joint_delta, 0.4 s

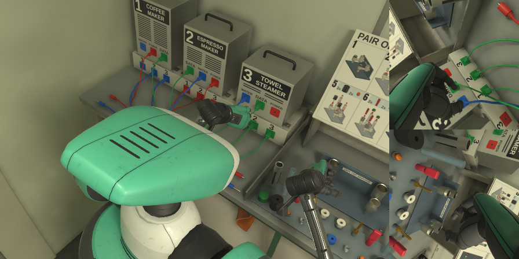R joints 46 38 -42 127 17 -89 -31, 522 -166 178, 62 -59 -52, 55 80 -25, 13, tips 15 27 124, 15 67 126, 6 43 74, -10 41 67, -22 40 59. L joints 23 12 -9 130 3 -92 -69, 518 228 180, 61 62 -50, -56 78 28, 13, tips 15 -27 124, 15 -67 125, 6 -43 74, -10 -40 66, -22 -39 59. Torso joints 290. Base. Camera -185 -318 983, 48 51 -71, 75 -66 4

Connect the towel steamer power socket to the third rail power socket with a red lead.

R500500500501500500500501t500500500i499500500m500500500r500500499l500500499 L500500500501500500500501t500500500i500500500m500500500l500500500 B482572542
